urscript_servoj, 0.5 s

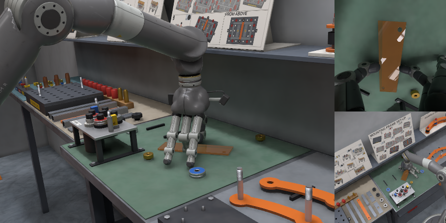R joints 35 38 24 77 -38 80 134, 663 -207 8, 0 1 -100, -97 -24 -1, 46, tips 0 -37 161, 30 120 160, 0 32 160, -30 123 159. Torso joints 593. Base. Camera -132 -749 388, 76 60 -27, 60 -80 -9
servoj([0.6048, 0.6664, 0.4261, 1.3483, -0.6710, 1.3980, 2.3409])
rq_move(178)
set_thumb([0.000, -0.037, 0.161])
set_index([0.030, 0.120, 0.160])
set_middle([0.000, 0.032, 0.160])
set_ring([-0.030, 0.123, 0.159])
set_torso([0.593])
set_base([0.000, 0.000, 0.0000])

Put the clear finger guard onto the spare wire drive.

servoj([0.5967, 0.6521, 0.4192, 1.3184, -0.6772, 1.4507, 2.3114])
rq_move(203)
set_thumb([0.000, -0.032, 0.158])
set_index([0.030, 0.115, 0.166])
set_middle([0.000, 0.024, 0.157])
set_ring([-0.030, 0.120, 0.161])
set_base([0.000, 0.000, 0.0001])
